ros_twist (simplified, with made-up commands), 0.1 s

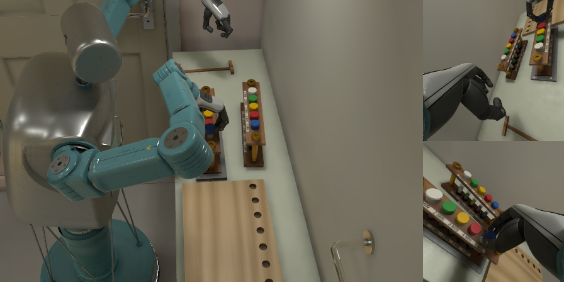R 445 -10 144, 0 0 -100, 100 0 0, 21, tips 15 29 124, 21 65 126, 4 65 125. L 498 354 210, 0 0 -100, -76 65 0, 19, tips 17 -23 106, 17 -71 107, 6 -43 75. Base. Camera 367 -965 1066, 6 70 -72, 100 -8 0

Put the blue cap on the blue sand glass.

right_twist: {linear: {x: 0.000, y: 0.000, z: 0.000}, angular: {x: 0.00, y: 0.00, z: 0.00}}
right_gripper: {position: 0.006}
right_thumb: {thumb_x: 0.000, thumb_y: 0.000, thumb_z: 0.000}
right_index: {index_x: 0.000, index_y: 0.000, index_z: 0.000}
right_middle: {middle_x: 0.000, middle_y: 0.000, middle_z: 0.000}
left_twist: {linear: {x: 0.000, y: 0.000, z: 0.000}, angular: {x: 0.00, y: 0.00, z: 0.00}}
left_gripper: {position: 0.019}
left_thumb: {thumb_x: 0.000, thumb_y: 0.000, thumb_z: 0.000}
left_index: {index_x: 0.000, index_y: 0.000, index_z: 0.000}
left_middle: {middle_x: 0.000, middle_y: 0.000, middle_z: 0.000}
cmd_vel: {linear: {x: 0.000, y: 0.000}, angular: {z: 0.00}}
